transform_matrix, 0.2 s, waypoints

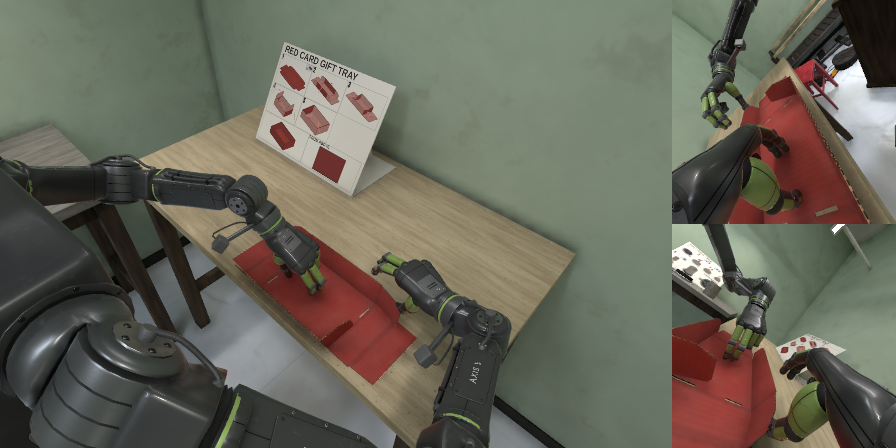R 495 -234 882, 17 61 -78, 21 75 63, 65, tips 15 7 124, 24 86 125, 6 87 125, -10 40 66, -21 39 59. L 424 -60 838, 16 -1 -99, -3 100 -1, 54, tips 15 -12 125, 24 -82 125, 6 -81 125, -10 -40 66, -21 -39 60. Base. Camera 36 -467 1538, 56 45 -69, 62 -78 0
right matrix: -0.961 0.215 0.172 0.495 0.275 0.745 0.607 -0.234 0.002 0.631 -0.775 0.882; gripper: 0.065; thumb: 0.015 0.007 0.124; index: 0.024 0.086 0.125; middle: 0.006 0.087 0.125; ring: -0.010 0.040 0.066; little: -0.021 0.039 0.059
left matrix: -0.987 -0.028 0.159 0.424 -0.029 1.000 -0.007 -0.060 -0.159 -0.012 -0.987 0.838; gripper: 0.054; thumb: 0.015 -0.012 0.125; index: 0.024 -0.082 0.125; middle: 0.006 -0.081 0.125; ring: -0.010 -0.040 0.066; little: -0.021 -0.039 0.060
base: 0.000 0.000 0.000

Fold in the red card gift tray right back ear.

right matrix: -0.962 0.213 0.168 0.463 0.272 0.745 0.609 -0.209 0.004 0.632 -0.775 0.882; thumb: 0.015 0.006 0.124; index: 0.024 0.087 0.125
left matrix: -0.988 -0.024 0.152 0.421 -0.021 1.000 0.023 -0.057 -0.152 0.020 -0.988 0.823; gripper: 0.059; thumb: 0.015 -0.012 0.124; index: 0.027 -0.090 0.125
base: 0.000 0.000 0.001
